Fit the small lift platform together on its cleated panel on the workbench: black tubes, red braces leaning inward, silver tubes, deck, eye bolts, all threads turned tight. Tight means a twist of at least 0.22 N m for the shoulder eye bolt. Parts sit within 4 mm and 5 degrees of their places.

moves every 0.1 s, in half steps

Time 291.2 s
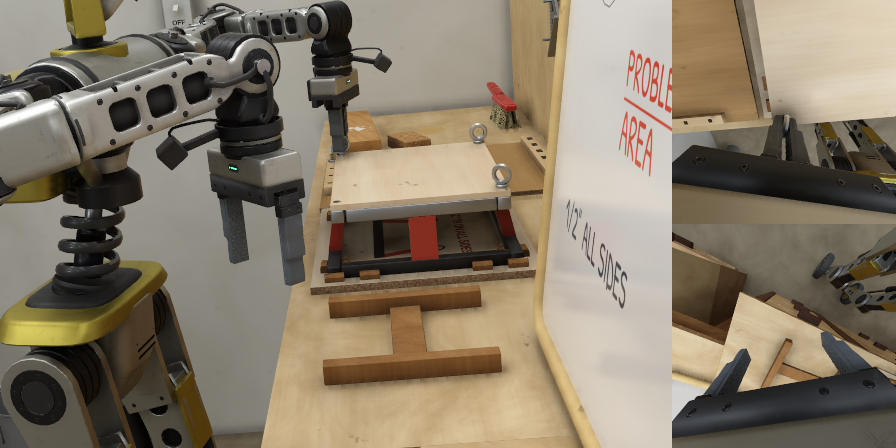C517 R473586501500600500440500580099e412543464 L493592670500600500461500408009e441542719

L502500501500526500500
hold
hold
L498500499500490500500
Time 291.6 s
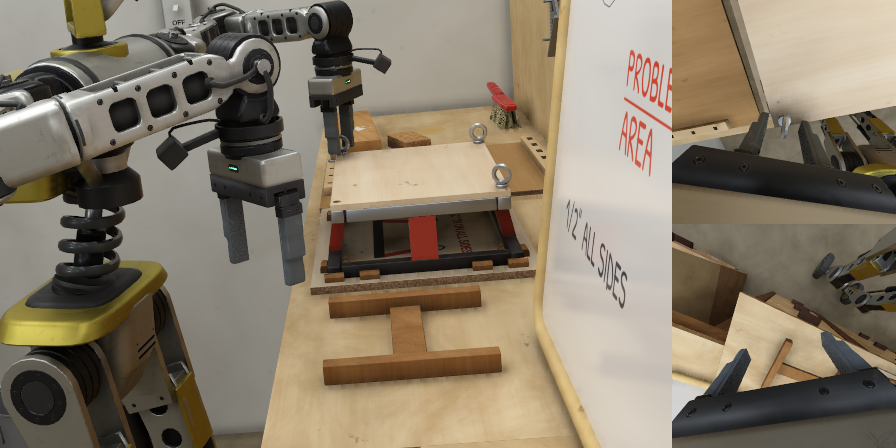C517 R473586501500600500440500580099e412543464 L493592670500600500456500410043e441542719

L500500500500450500500e501508503
L500500500500406500500
L500500500500384500500
L500502500500380500500
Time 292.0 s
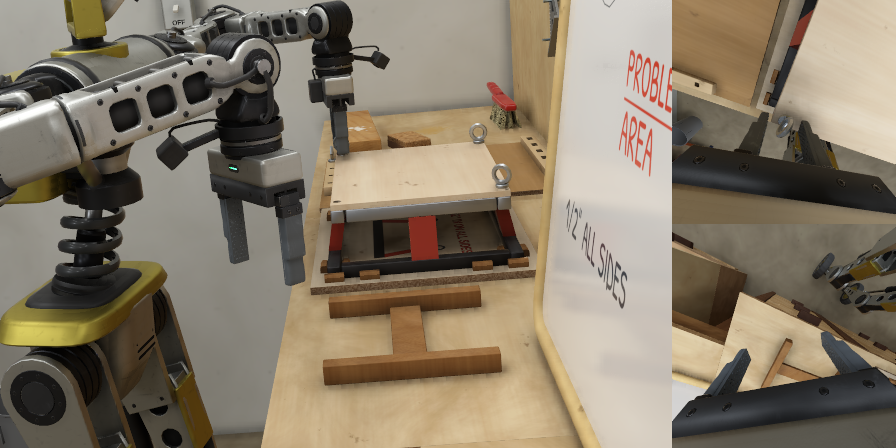C517 R473586501500600500440500580099e412543464 L493592670500600500523500403043e441543719

L500500500500380500500
L500500500500382500500
L500500500500382500500
L500500500500380500500
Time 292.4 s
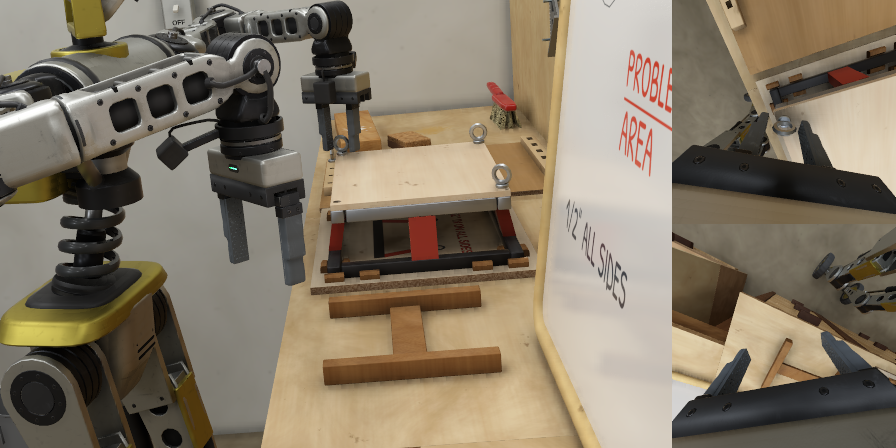C517 R473586501500600500440500580099e412543464 L493592670500600500590500457043e440543719

L500500500500380500500
L500500500500386500500
L501500498500414500500
L501500498500448500500
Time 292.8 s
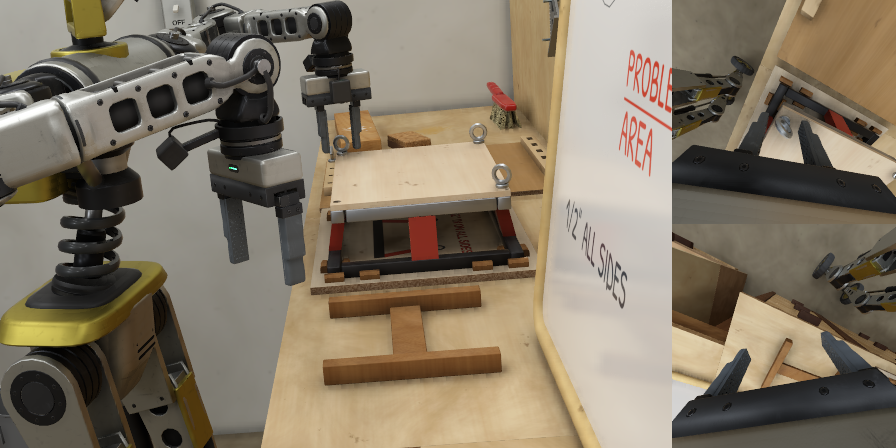C517 R473586501500600500440500580099e412543464 L493592670500600500596500527043e440542719

L500500500500476500500
hold
hold
hold
L500500500500500500492
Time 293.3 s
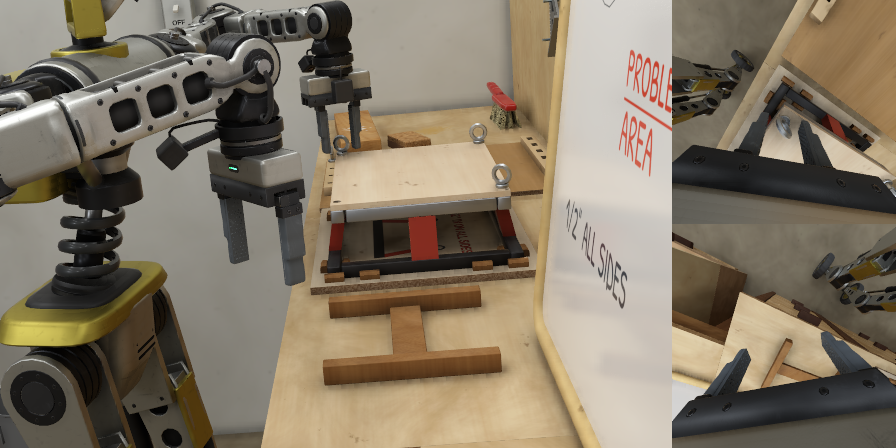C517 R473586501500600500440500580099e412543464 L493592670500600500594500533043e440542719

L501500498500500500460
L501500498500500500466
hold
hold
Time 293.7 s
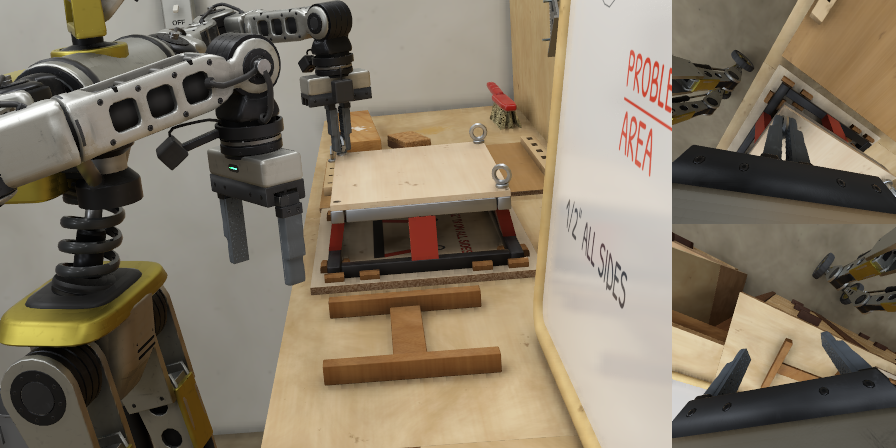C517 R473586501500600500440500580099e412543464 L493592670500600500594500534007e440542719

L500500500500508500500
L500500500500544500500
L500502500500582500500
L500502500500600500500
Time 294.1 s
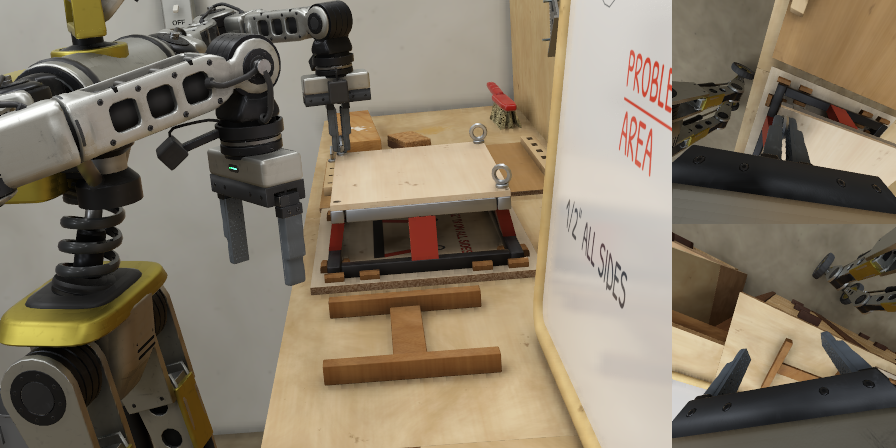C517 R473586501500600500440500580099e412543464 L493592670500600500599500512007e440542719

L500502500500604500500e506508500
L500500500500604500500
L500500500500604500500
L500500500500604500500
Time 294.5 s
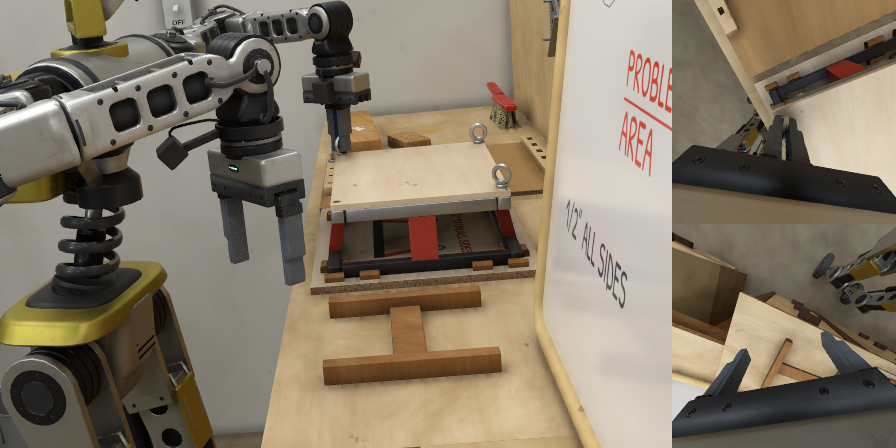C517 R473586501500600500440500580099e412543464 L493592670500600500573500432007e441543719

L500500500500604500500
L500500500500604500500
L500500500500604500500
L500500500500604500500
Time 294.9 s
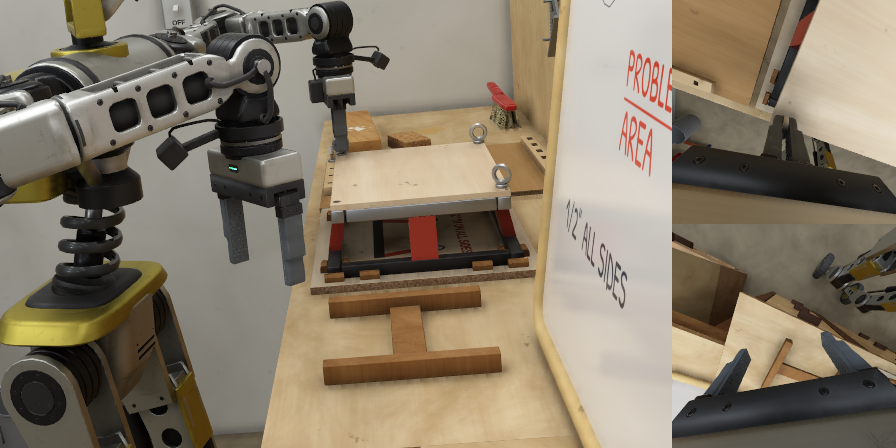C517 R473586501500600500440500580099e412543464 L493592669500600500504500400007e441543719

L500500500500600500500
L500500500500578500500
L499500502500550500536
L499500502500524500500
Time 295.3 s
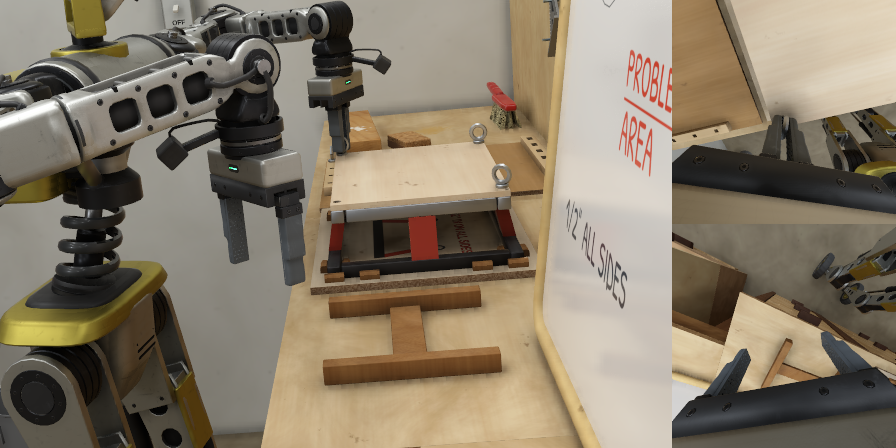C517 R473586501500600500440500580099e412543464 L493592670500600500449500414024e441543719

hold
hold
hold
hold
L500496500500488500500
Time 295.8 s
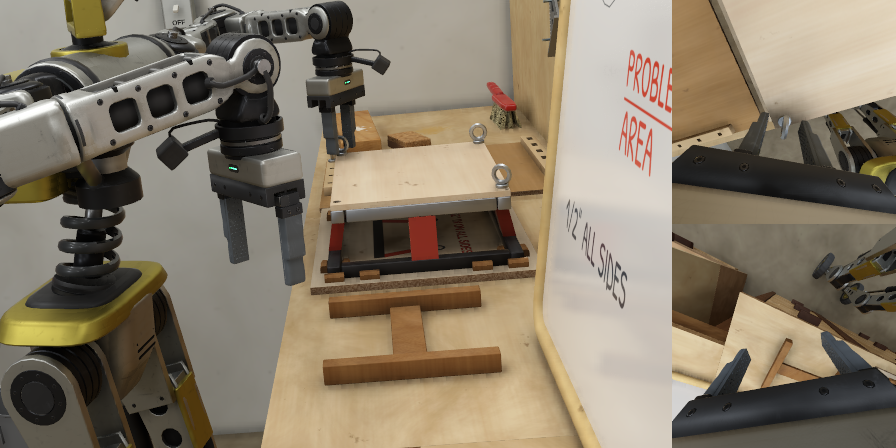C517 R473586501500600500440500580099e412543464 L493592670500600500447500415043e441543719

L500490500500472500500
L501482498500450500500
L501474498500430500500
L502464501500412500500
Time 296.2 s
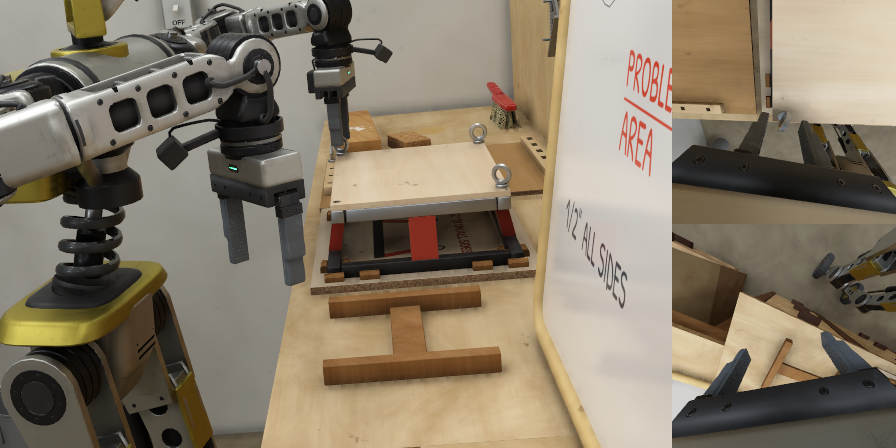C517 R473586501500600500440500580099e412543464 L493587669500600500487500401043e441543719

L501456504500398500500
L499460515500392500500
L497472528502392501500e485500506
L496490549502392501500e466498506
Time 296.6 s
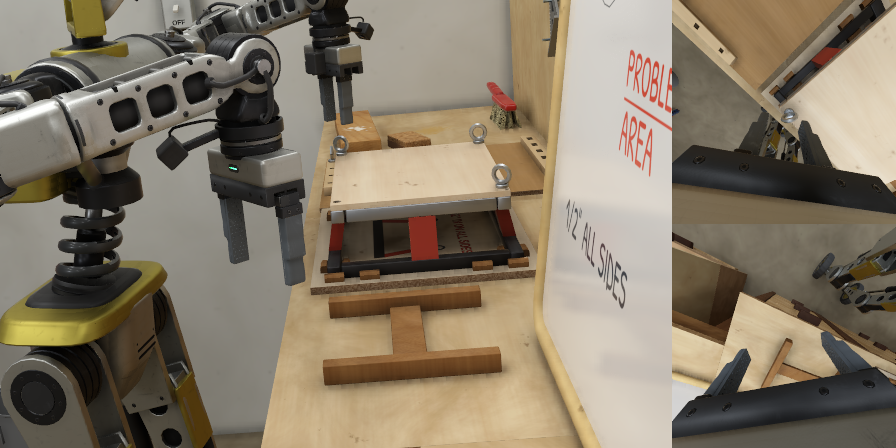C517 R473586501500600500440500580099e412543464 L493580674500600500562500421043e440543719

L495504564500392500497e447492507
L493516578500394500500
L495522585500394500500
L494526587500394500500
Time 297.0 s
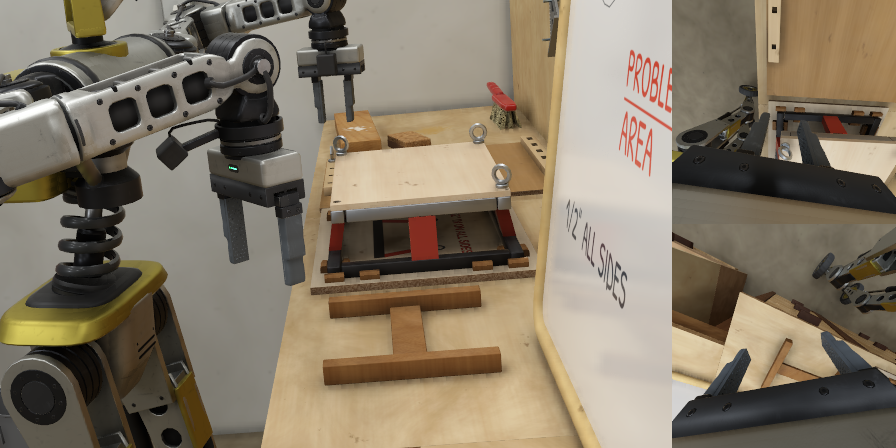C517 R473586501500600500440500580099e412543464 L492583691500600499600500491040e428540720

L494524587502394501495
L494524587502392501500e465492497
L494524587503392499500
L495524585503394499500
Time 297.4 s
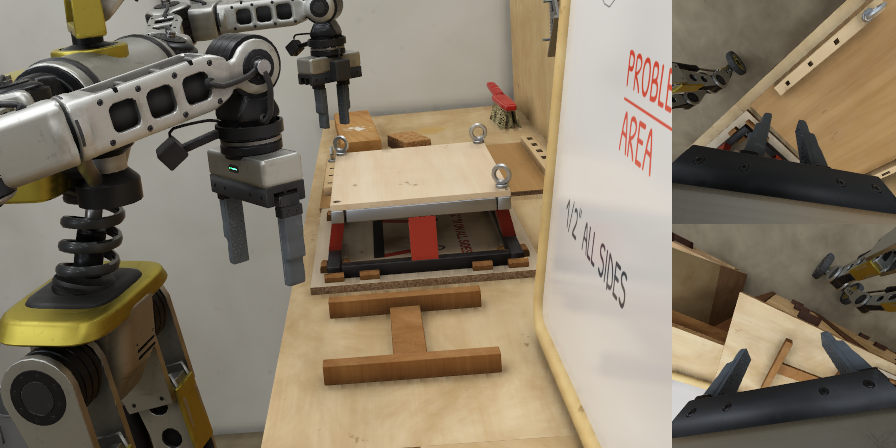C517 R473586501500600500440500580099e412543464 L490589710500600500575500566035e419537719

L493524584500394500496
L494524587500394500500
L494526587502394501500e500498500
L494524587502392501500e504504501
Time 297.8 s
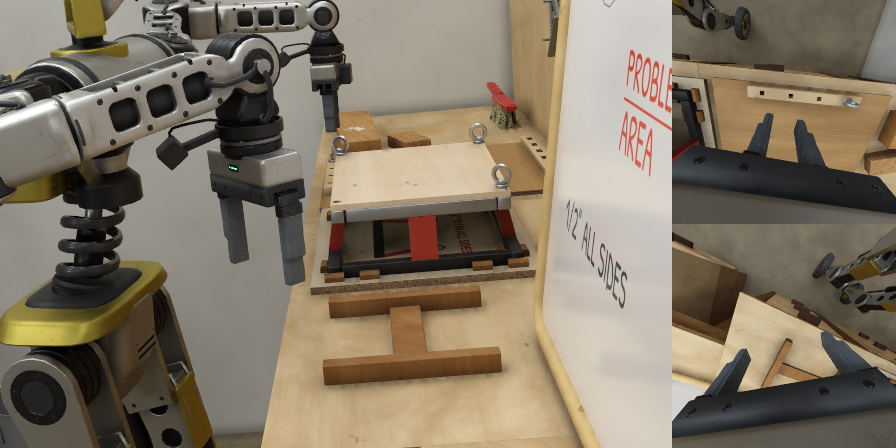C517 R473586501500600500440500580099e412543464 L489594729499600500505500600031e418535719

L495524585501392498500e510502501
L495524585501394498500e514506503
L493524584502394501500
L495526583502394501500
